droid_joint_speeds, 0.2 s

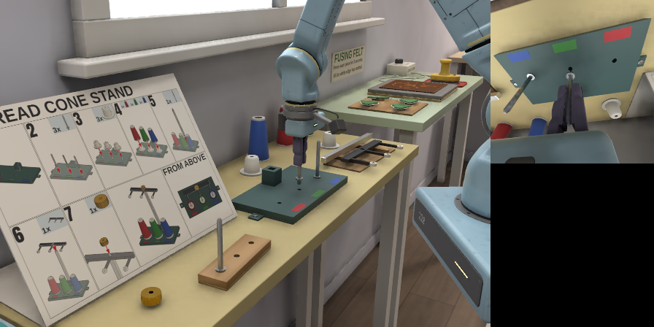R joints 29 30 -3 128 -2 25 -9, 394 -203 85, 0 0 -100, 54 84 0, 6. Torso joints 503. Camera 504 806 420, 0 -95 -32, -100 0 -1

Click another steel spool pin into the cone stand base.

[0.01, 0.04, 0.01, 0.00, 0.01, -0.05, 0.01, 1.00, 0.000]
